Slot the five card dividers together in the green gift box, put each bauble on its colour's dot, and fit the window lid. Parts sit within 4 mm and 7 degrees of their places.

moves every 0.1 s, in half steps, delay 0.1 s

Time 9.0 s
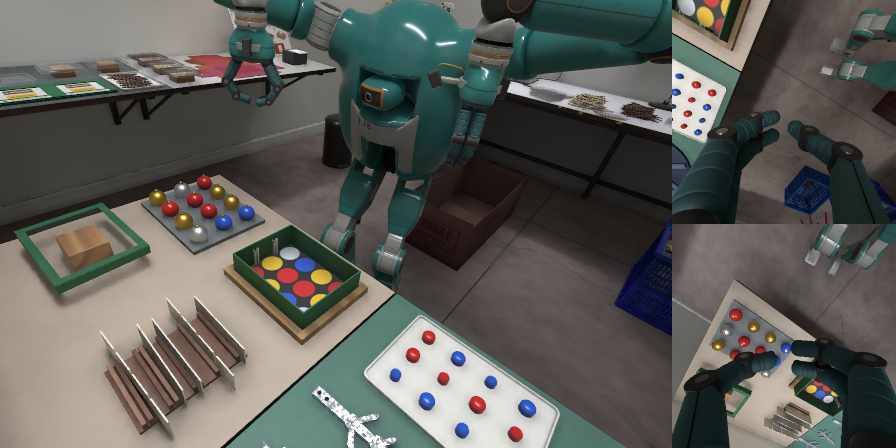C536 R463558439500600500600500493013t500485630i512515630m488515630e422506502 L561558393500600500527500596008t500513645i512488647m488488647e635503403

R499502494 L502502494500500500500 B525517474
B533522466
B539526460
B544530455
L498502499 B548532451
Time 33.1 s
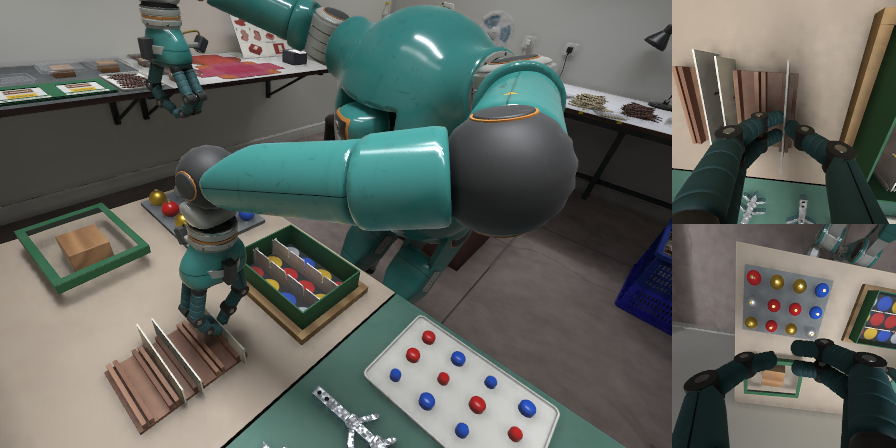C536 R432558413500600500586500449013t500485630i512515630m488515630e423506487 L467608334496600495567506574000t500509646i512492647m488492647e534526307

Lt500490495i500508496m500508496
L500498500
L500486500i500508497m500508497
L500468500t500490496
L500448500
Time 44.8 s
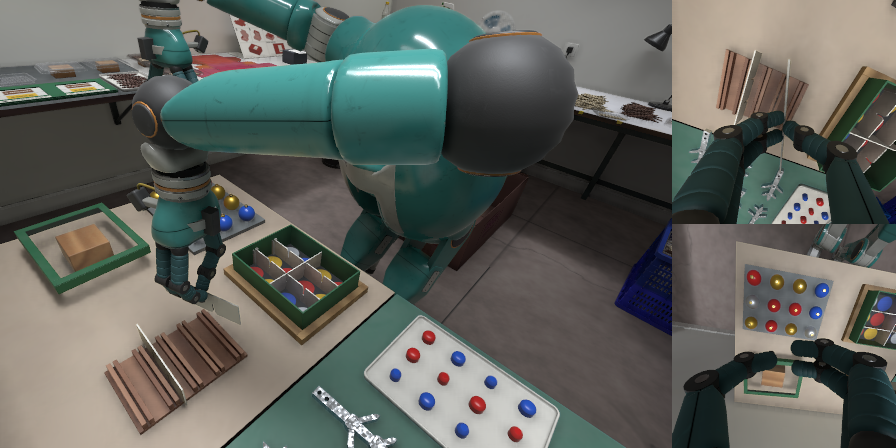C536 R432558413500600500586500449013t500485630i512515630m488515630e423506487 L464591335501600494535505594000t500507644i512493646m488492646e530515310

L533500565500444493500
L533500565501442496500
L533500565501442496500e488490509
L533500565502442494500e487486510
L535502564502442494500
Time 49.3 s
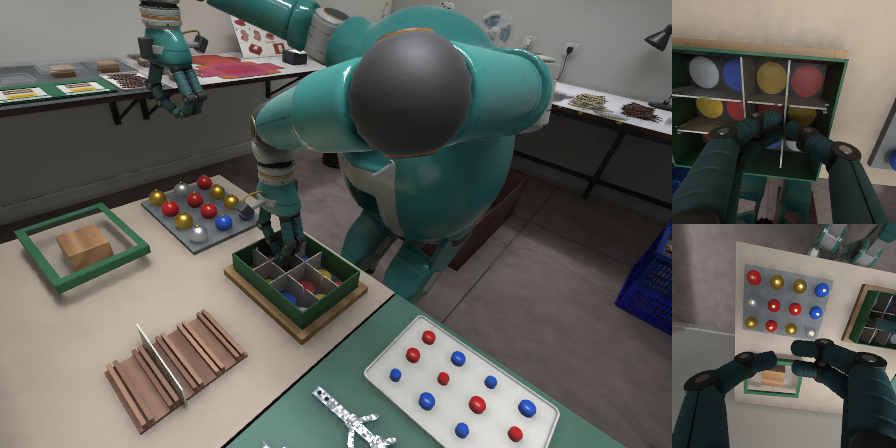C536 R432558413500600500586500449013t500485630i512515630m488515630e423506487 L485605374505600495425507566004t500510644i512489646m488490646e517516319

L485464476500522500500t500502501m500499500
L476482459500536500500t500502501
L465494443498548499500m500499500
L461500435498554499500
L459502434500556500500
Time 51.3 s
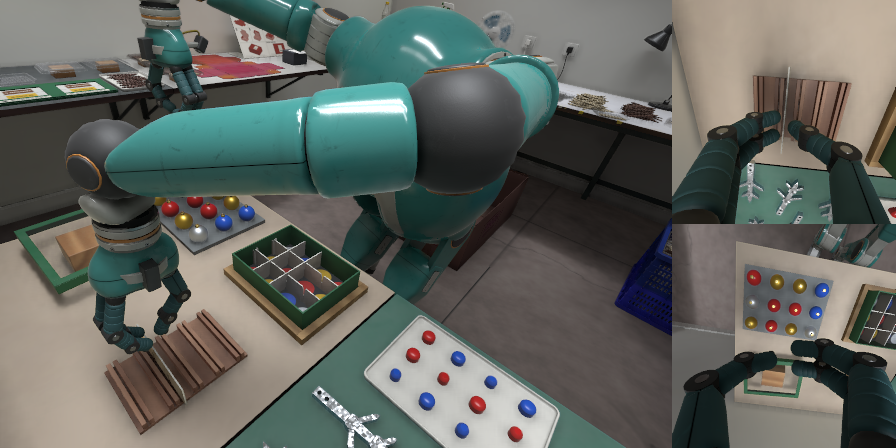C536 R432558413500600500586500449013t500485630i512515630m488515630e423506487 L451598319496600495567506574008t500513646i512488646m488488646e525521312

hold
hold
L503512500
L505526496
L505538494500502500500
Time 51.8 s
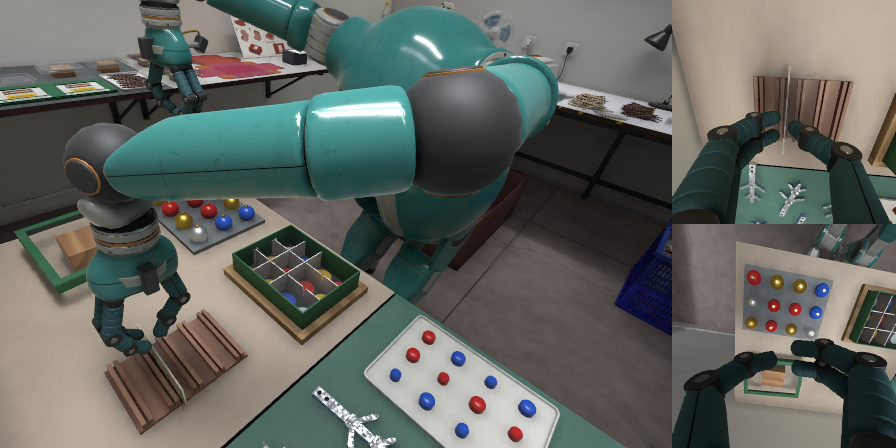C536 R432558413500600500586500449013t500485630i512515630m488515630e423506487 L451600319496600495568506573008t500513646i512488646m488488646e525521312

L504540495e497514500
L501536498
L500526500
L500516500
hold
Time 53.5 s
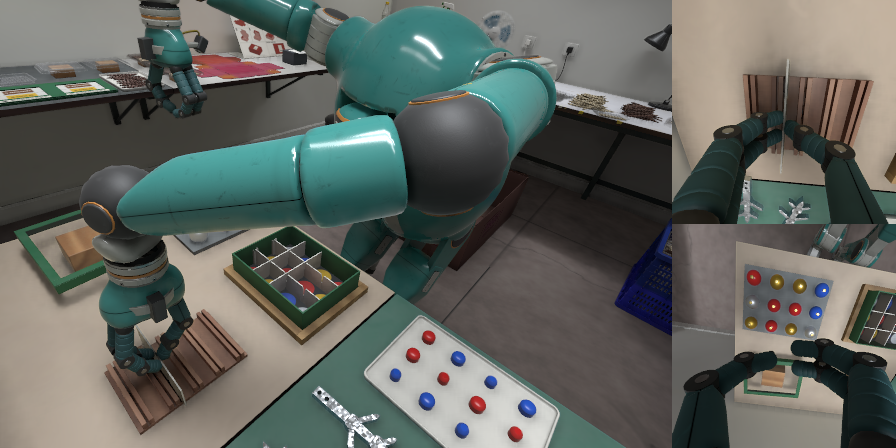C536 R432558413500600500586500449013t500485630i512515630m488515630e423506487 L452609318496600495569506573000t500507646i512493646m488492646e524526312

L500456500
L500438500i500508497m500508497
L504434505500496500500
L513444512498488499500
L528464523500476497500
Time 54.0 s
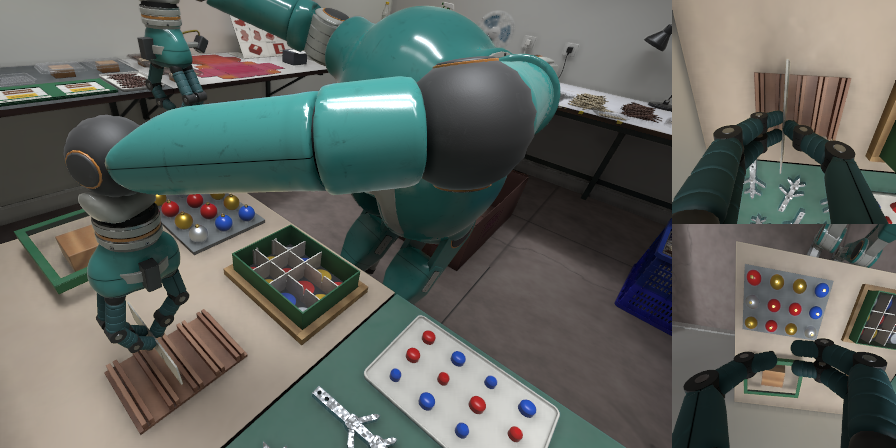C536 R432558413500600500586500449013t500485630i512515630m488515630e423506487 L452595319496600495567506574000t500507645i512493646m488493646e526520311

L545484534501460496500
L555496544501448496500
L559500547501444496500e519476494
L561500551500442493500
L561500551500442493500
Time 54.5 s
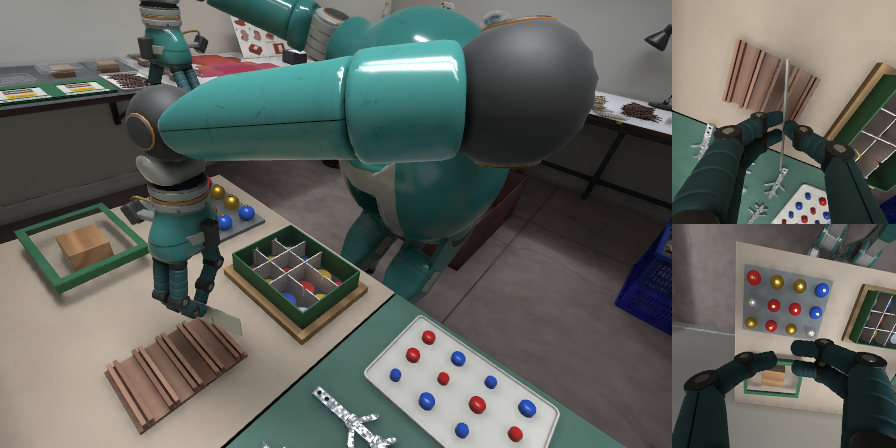C536 R432558413500600500586500449013t500485630i512515630m488515630e423506487 L465592329502600494531505595000t500507645i512493646m488493646e532513309

L561502549502442494500
L562500547501442496500
L561500549502442494500
L560500550500442493500
L560502550500442493500e515486496
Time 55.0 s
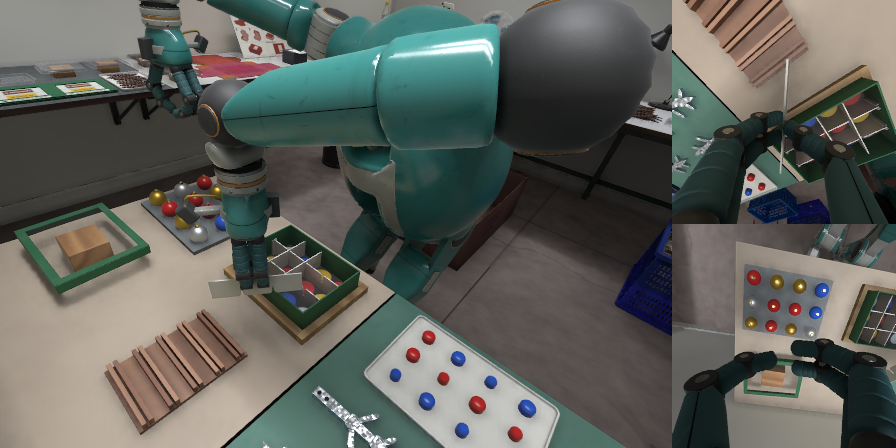C536 R432558413500600500586500449013t500485630i512515630m488515630e423506487 L482592343509600498479504598000t500507645i512493646m488493646e537510307

L561500549501440496500e517486498
L559500547501444496500e519490494
L555502544502448494500e511494498
L545500534501458496500
L532500524500470497500
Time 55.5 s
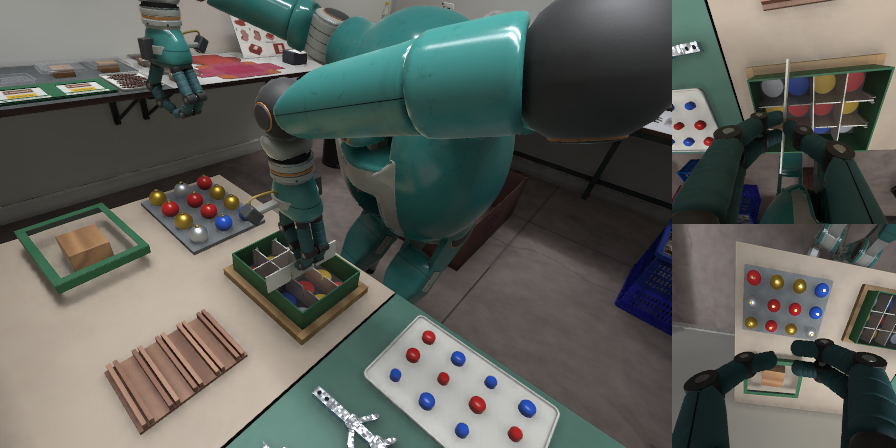C536 R432558413500600500586500449013t500485630i512515630m488515630e423506487 L498592355514599503435507575000t500507645i512493646m488493646e541507307

L518500513500482497500
L506500505
hold
hold
L500506503
L500514503
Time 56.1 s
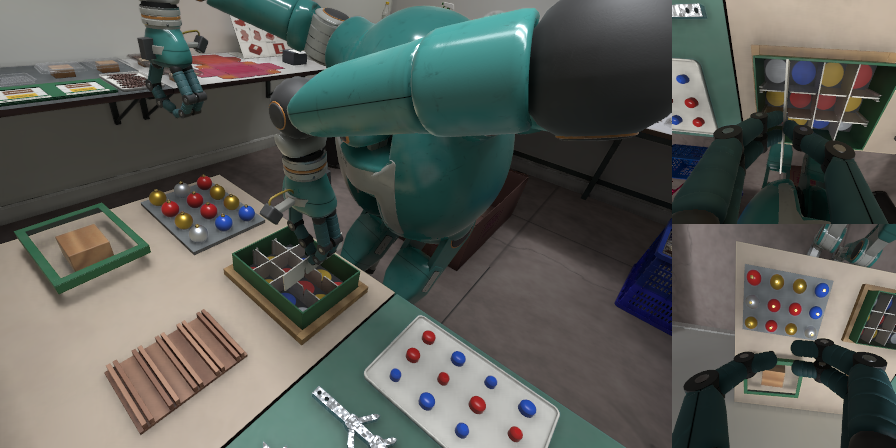C536 R432558413500600500586500449013t500485630i512515630m488515630e423506487 L501592358515599504427508568000t500507645i512493646m488493646e542506306

L499518502
L498516499499500502500
L498514499498500503500
L500514500498500503500t500490496i500509496
L502516501496500505500
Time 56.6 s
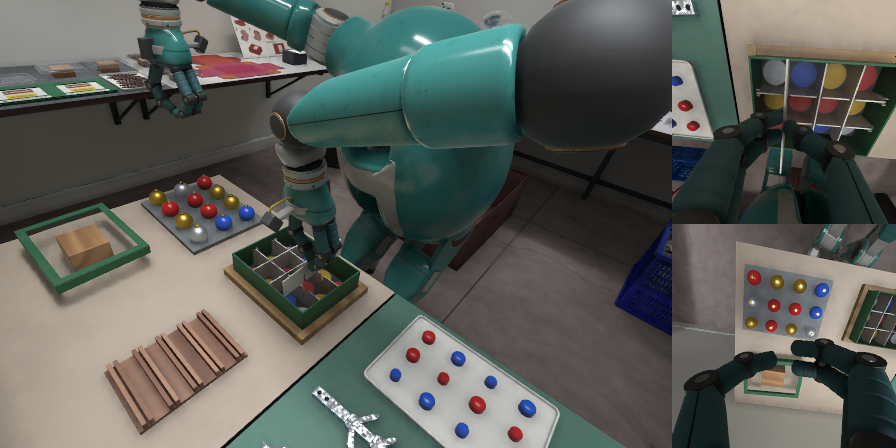C536 R432558413500600500586500449013t500485630i512515630m488515630e423506487 L501595358514599504427508568000t500507645i512493646m488493646e541508306

L502518501492500507500
L503524502491500508500
L504528505491500508500
L502530504492500507500
L502532501495500504500
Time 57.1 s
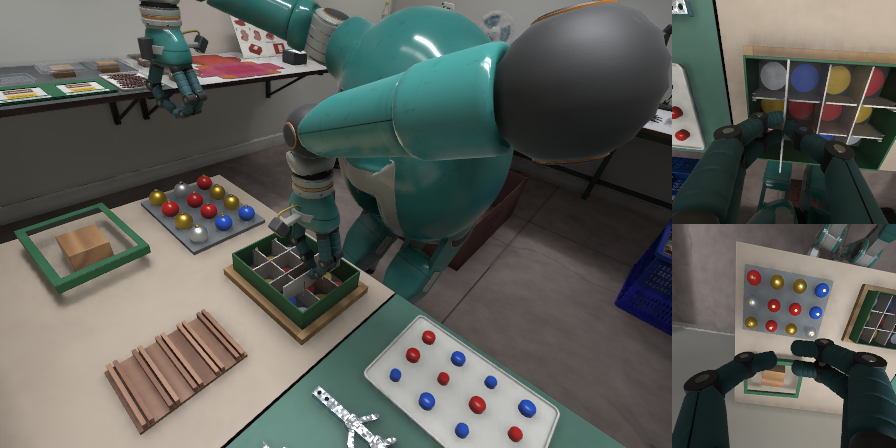C536 R432558413500600500586500449013t500485630i512515630m488515630e423506487 L502601359508600497426507567000t500507646i512493646m488493646e539511306

L502534501e485516504
L500532497499500502500
L500526497
L500522497
hold
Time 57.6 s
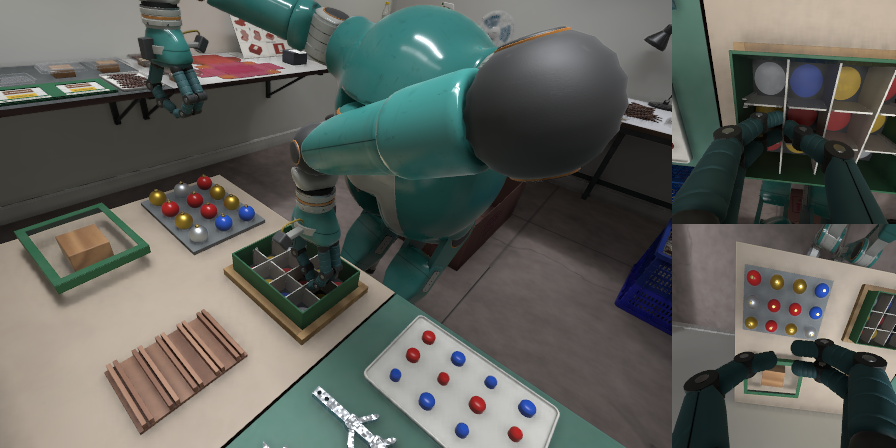C536 R432558413500600500586500449013t500485630i512515630m488515630e423506487 L502608359505600495426507567000t500507646i512493646m488493646e536515307

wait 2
Lt500493497i500506497m500507497
Lt500498499i500502499m500502499
Lt500501500i500499500m500499500
Lt500502500i500498500m500498500
Lt500503500i500497500m500497500
Lt500504500i500496500m500496500
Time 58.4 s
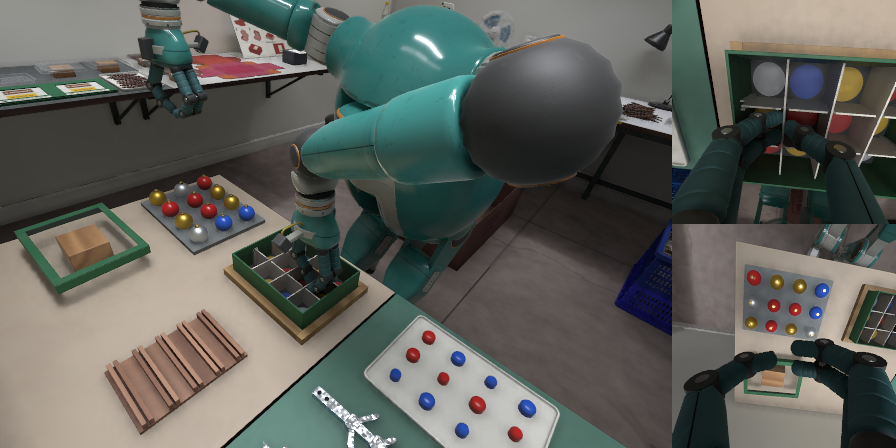C536 R432558413500600500586500449013t500485630i512515630m488515630e423506487 L502609359505600495426507567000t500508645i512491646m488491646e535515307

Li500497500m500497500
Lt500503500i500499500m500499500
R500502500 L500498500
R503514500 L500486500
R508530499 L500468500
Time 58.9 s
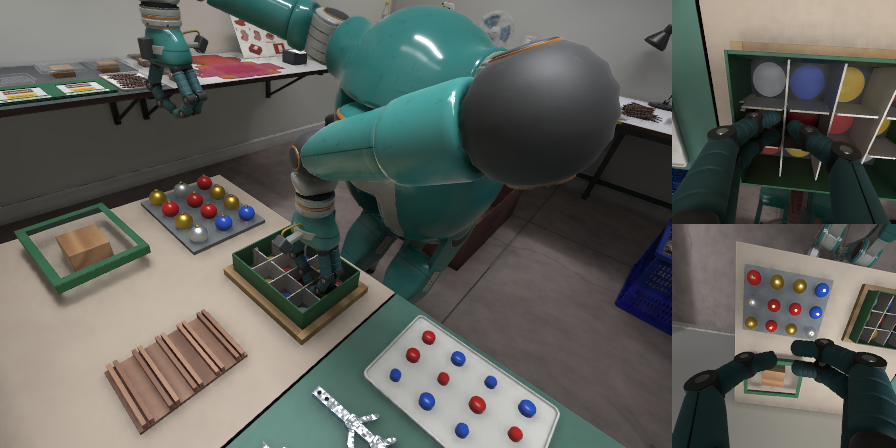C536 R432559413500600500586500449013t500485630i512515630m488515630e423506487 L502609359505600495426507567007t500513646i512488646m488488646e535515307

R514554498 L500444500i500500501
R517574498 L504430495
R521590496 L513432472
R524598495 L524446445502500501500e584464485
R525594496 L533458423e610474480
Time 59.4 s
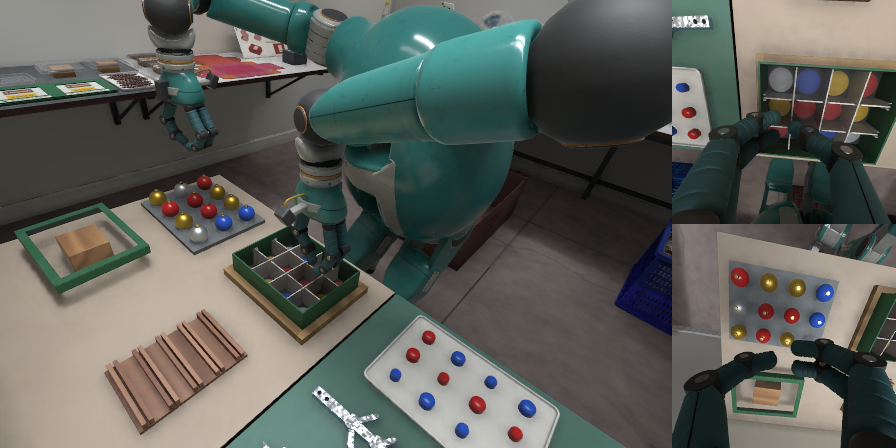C536 R436577412500600500586500449013t500485630i512515630m488515630e422513485 L504594355505600495426507567008t500513646i512488647m488488646e543507306

R522582497 L539462412502500501500e621482486
R516562499 L542464409
R508540499e498512493 L543462407502500501500
R503520500 L543464407
L543466407502502501500
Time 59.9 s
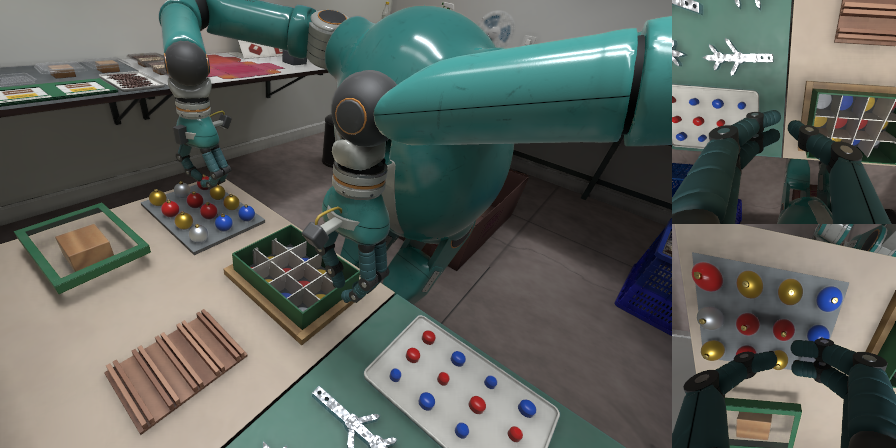C536 R440594411500600500586500449013t500485630i512515630m488515630e420521482 L514584331503600497426504567007t500513646i512488647m488488646e575503303

R500500500 L541464406502502501500
L541464406502500501500
L541464406
L542466409502500501500
L538468416
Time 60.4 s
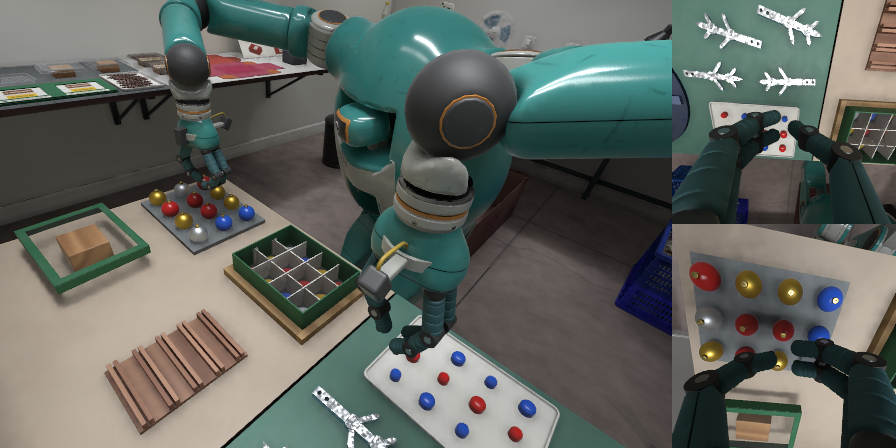C536 R440594411500600500586500449013t500485630i512515630m488515630e420521482 L525574306502600499426502567007t500513646i512488647m488488646e597505308

L535470424
L525478444500500500500
L516486462
L507494480
L502498494
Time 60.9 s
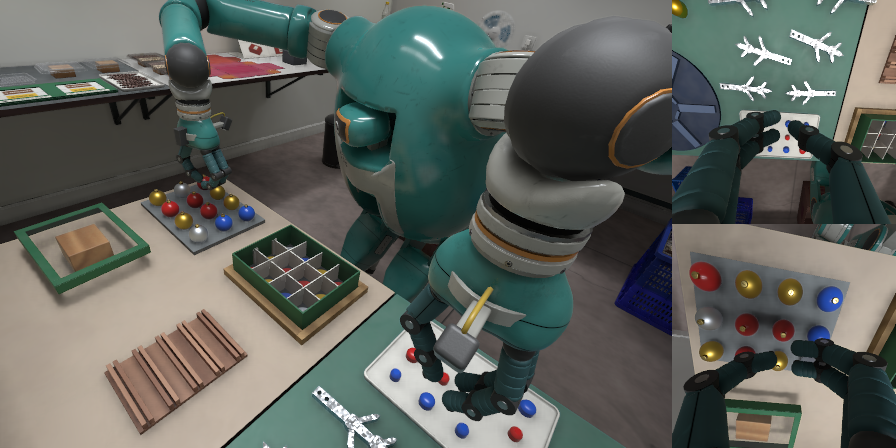C536 R440594411500600500586500449013t500485630i512515630m488515630e420521482 L532568290501600501426500567007t500513646i512488647m488488646e604506310

hold
hold
hold
R500510500
R498524499
R497540498
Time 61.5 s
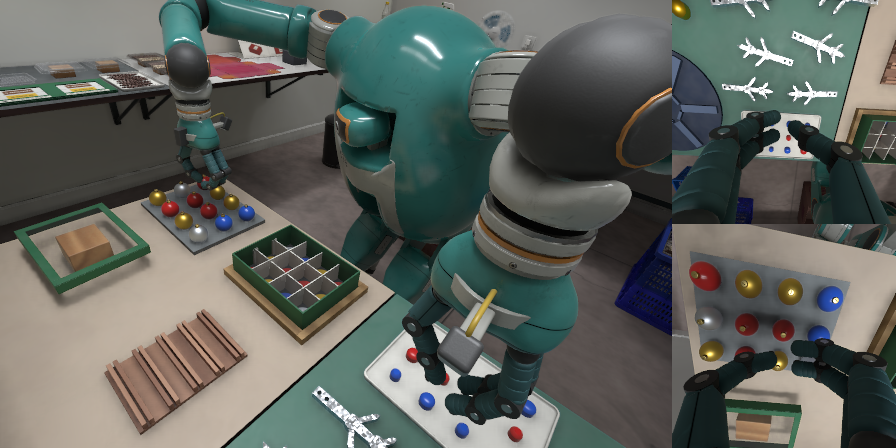C536 R440595411500600500586500449013t500485630i512515630m488515630e420522482 L532568290501600500426501567007t500513646i512488647m488488646e604506310

R498546496
R500542497
R498530499
R498520499
R500514500
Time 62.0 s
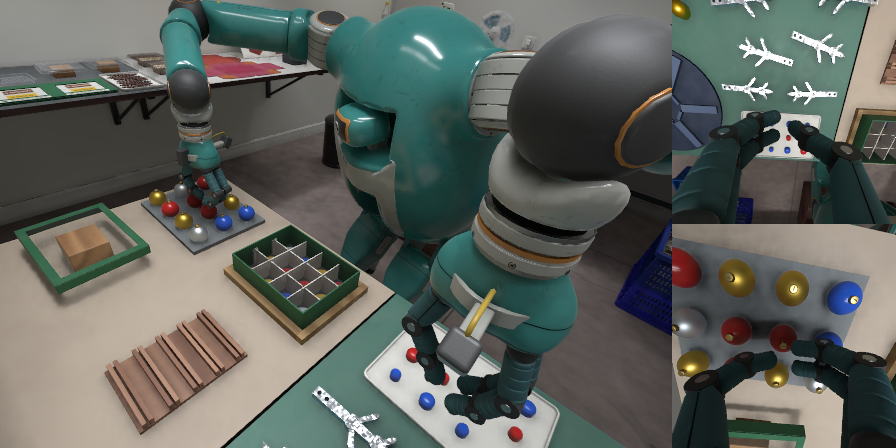C536 R439605410500600500586500449013t500485630i512515630m488515630e419527480 L532568290501600500426501567007t500513646i512488647m488488646e604506310

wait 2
R500500500
hold
Rt500504500i500496500m500496500
R500504500t500505500i500495500m500495500
R500508500
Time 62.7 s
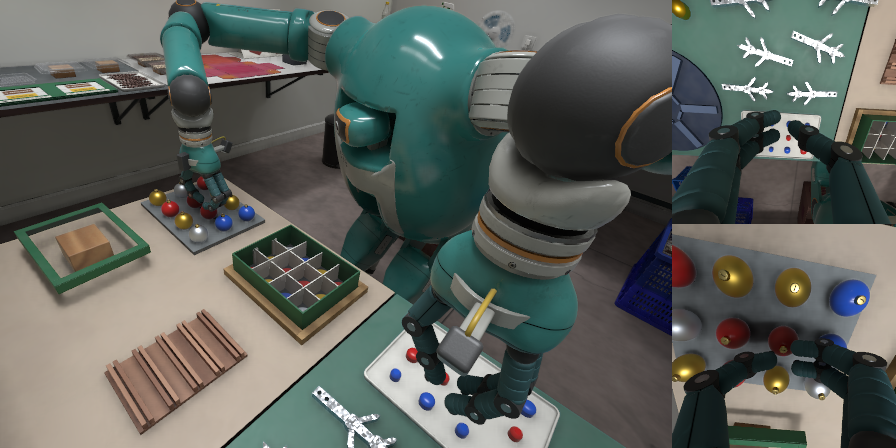C536 R439607410500600500586500449012t500485630i512514630m488514630e419529480 L532568290501600500426501567007t500513646i512488647m488488646e604506310

R500508500t500504500i500495500m500495500
Rt500504500i500495500m500495500
Ri500495500m500495500
Rt500499499i500499499m500500499
Rt500501498i500498498m500500499 L500500500
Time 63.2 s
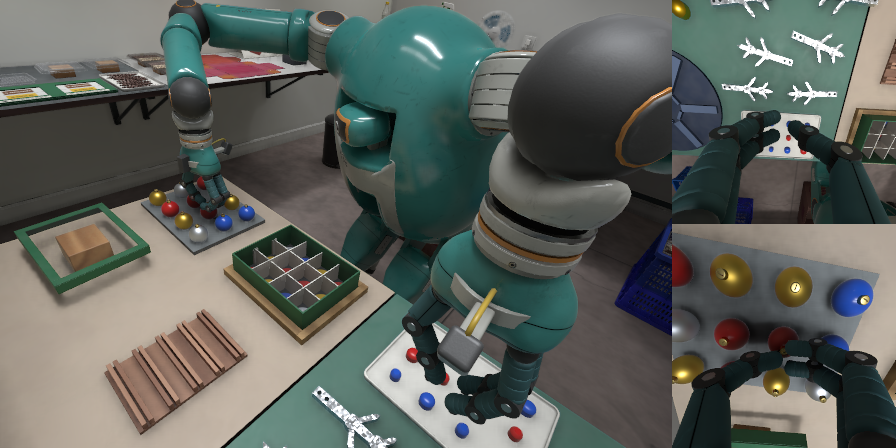C536 R439608410500600500586500449001t500490630i512509631m488507631e419529480 L532568290501600500426501567007t500513646i512488647m488488646e604506310

hold
Rt500503499i500497499m500499500
hold
hold
R500500500
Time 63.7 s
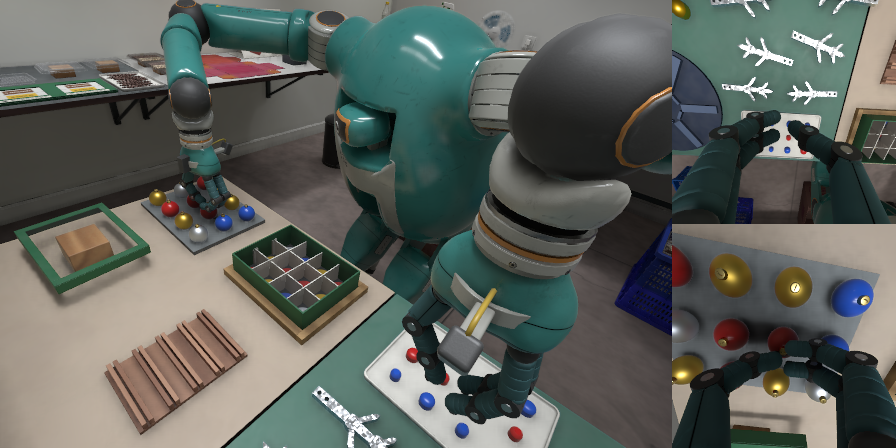C536 R439608410500600500586500449001t500490629i512509631m488506630e419529480 L532568290501600500426501567007t500513646i512488647m488488646e604506310

R500490500
R500478500
R498462499
R498454499
R500458500
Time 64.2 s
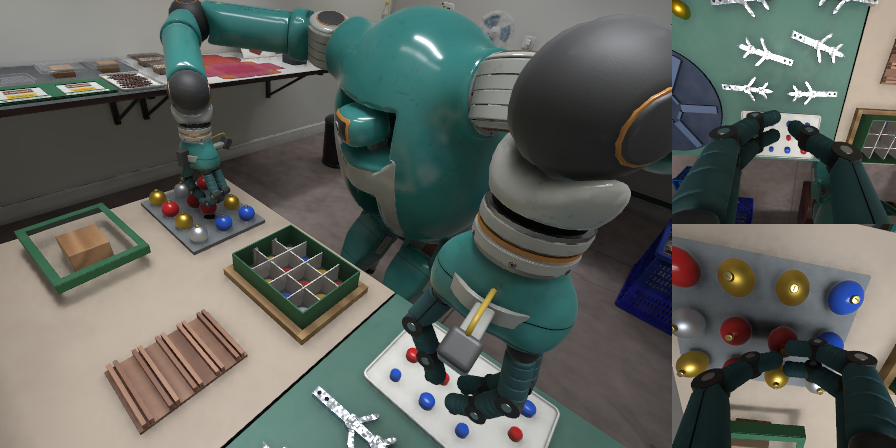C536 R439604411500600500586500449000t500490630i512509631m488506630e419527480 L532568290501600500426501567007t500513646i512488647m488488646e604506310

R500470500
R500484500
hold
hold
hold
